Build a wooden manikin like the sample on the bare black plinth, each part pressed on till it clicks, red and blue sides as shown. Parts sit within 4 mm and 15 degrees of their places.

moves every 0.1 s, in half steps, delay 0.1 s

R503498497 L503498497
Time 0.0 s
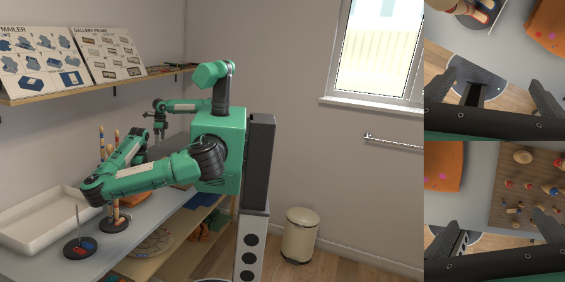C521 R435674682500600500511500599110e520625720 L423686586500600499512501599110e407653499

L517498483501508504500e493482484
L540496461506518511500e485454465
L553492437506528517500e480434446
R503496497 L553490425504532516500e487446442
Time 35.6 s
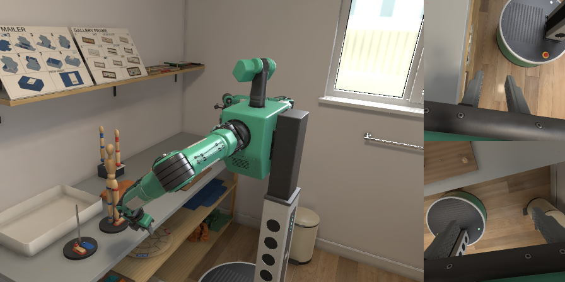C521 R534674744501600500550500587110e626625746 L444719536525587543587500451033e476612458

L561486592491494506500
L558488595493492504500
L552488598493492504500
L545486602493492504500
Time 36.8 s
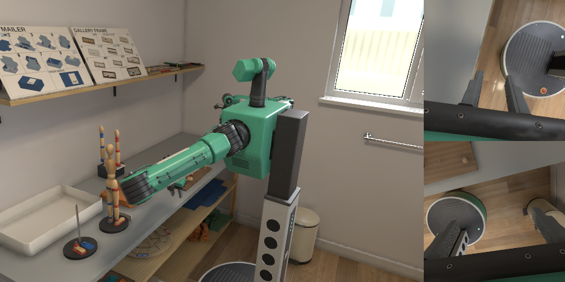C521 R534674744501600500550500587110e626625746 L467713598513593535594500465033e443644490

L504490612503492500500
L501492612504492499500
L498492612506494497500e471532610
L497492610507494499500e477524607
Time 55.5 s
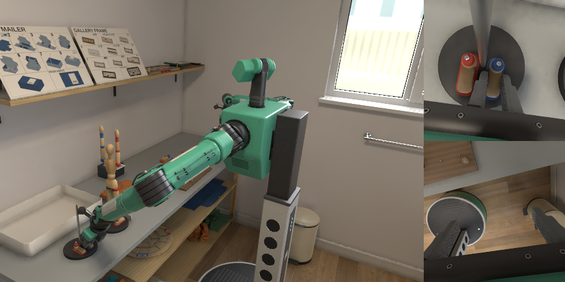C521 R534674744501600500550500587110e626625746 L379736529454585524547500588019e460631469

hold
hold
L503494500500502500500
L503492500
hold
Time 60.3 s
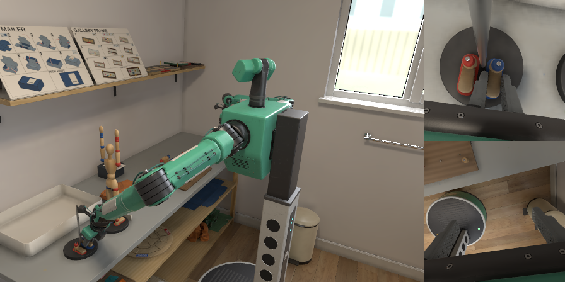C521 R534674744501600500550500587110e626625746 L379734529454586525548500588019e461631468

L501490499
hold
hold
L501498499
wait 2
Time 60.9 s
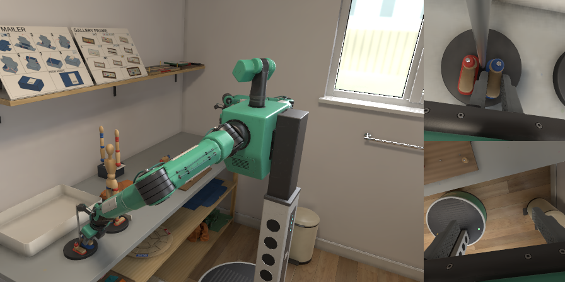C521 R534674744501600500550500587110e626625746 L379732529454586525548500588019e461630468

L501502499
L501504499
L503506500
L503508500
L501508499
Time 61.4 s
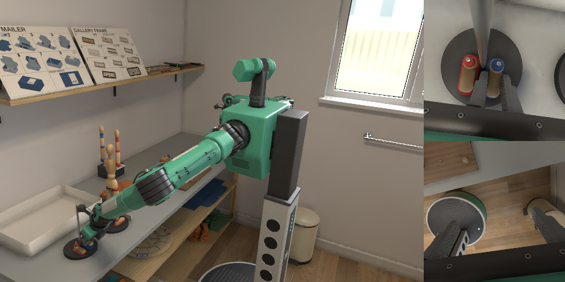C521 R534674744501600500550500587110e626625746 L379733529454586525548500588019e461630468

L501508499
L501506501
L503506500500500500510
L503504500500500500507
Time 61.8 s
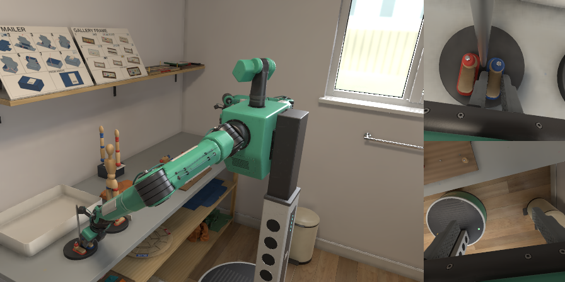C521 R534674744501600500550500587110e626625746 L379735529454586525548500588019e461631469

hold
hold
hold
L503496500
L503492500
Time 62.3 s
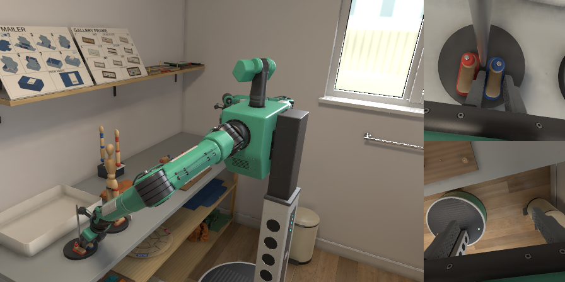C521 R534674744501600500550500587110e626625746 L379736529454586525548500588027e461632469

L500492500
hold
hold
hold
L501498499500500500473
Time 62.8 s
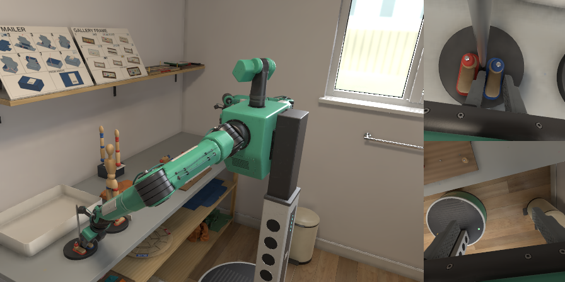C521 R534674744501600500550500587110e626625746 L379735529455586525548500588026e461631469

hold
hold
hold
L501500501
L501504501499500496500
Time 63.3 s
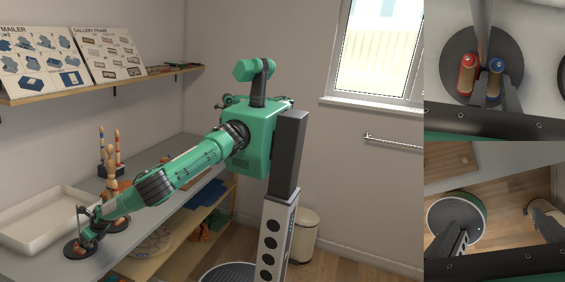C521 R534674744501600500550500587110e626625746 L379735529455586525548500588019e461631469

L500510500
L499520501499502496500
L497524503
hold
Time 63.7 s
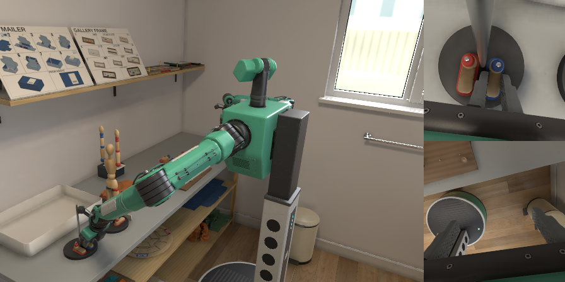C521 R535674744500600500550500587110e626625746 L379735529457587524548500588019e460632469

L500516500
L504498499
L506490497
L504488499
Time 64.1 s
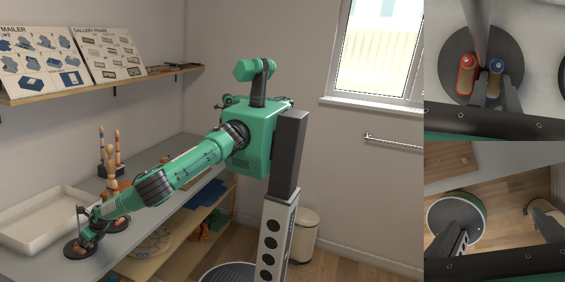C521 R534674744501600500550500587110e626626746 L379736529457587524548500587019e460632469

hold
hold
hold
L503502500
L503504500
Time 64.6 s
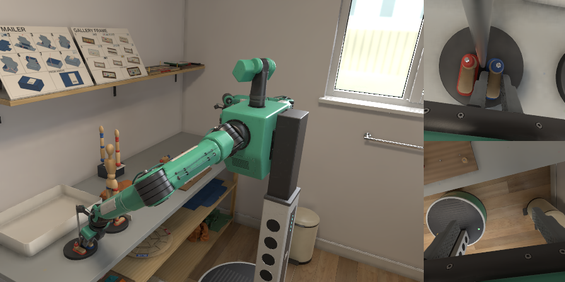C521 R534674744501600500550500587110e626625746 L379734529457587524548500587019e460631469

L503506500
L501504499500500500510
L501502499500500500507
hold
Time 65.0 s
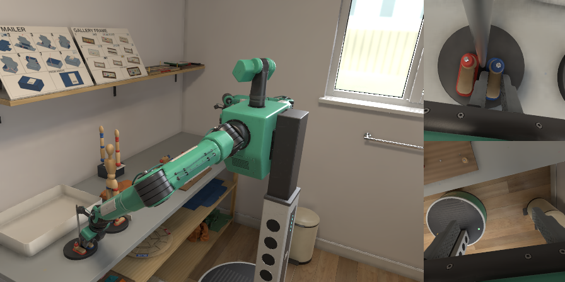C521 R534674744501600500550500587110e626625746 L379735529457587524548500587019e460632469

hold
hold
L501492501
L501486501
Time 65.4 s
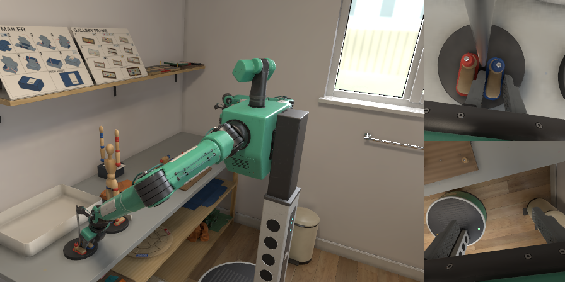C521 R534674744501600500550500587110e626625746 L379736529457587524548500588026e460632469

L501478499500498503500
L501470499503498506484
L500464500504500507500
L496464501504500507500
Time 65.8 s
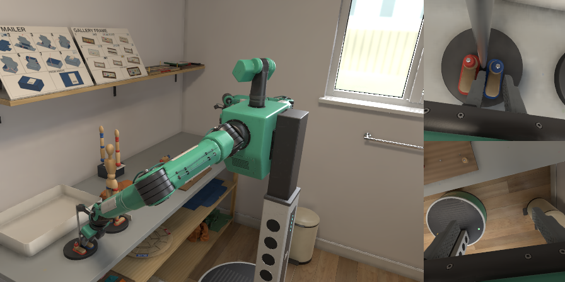C521 R534674744501600500550500587110e626625746 L379732529455586524548500588018e461630468

L497474503503500506500
L499484504
L499492501
hold
